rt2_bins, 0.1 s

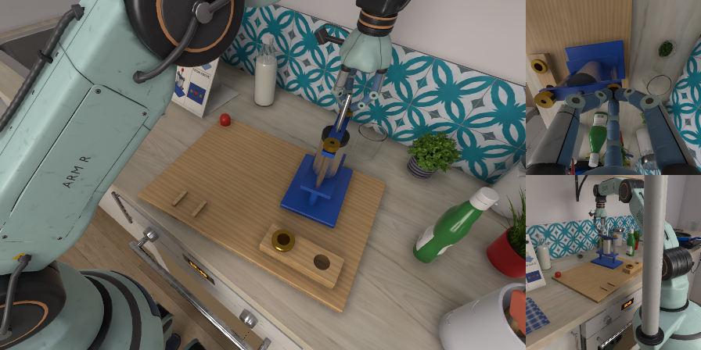R 588 -161 250, 0 -1 -100, 91 -42 0, 6, tips 0 -11 147, 9 5 147, -9 6 147. Base. Camera 72 -300 590, 54 36 -77, 60 -80 5

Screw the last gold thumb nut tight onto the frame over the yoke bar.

0 128 128 128 128 128 87 240 128 128 128 128 128 128 128 128 128 128 128 128
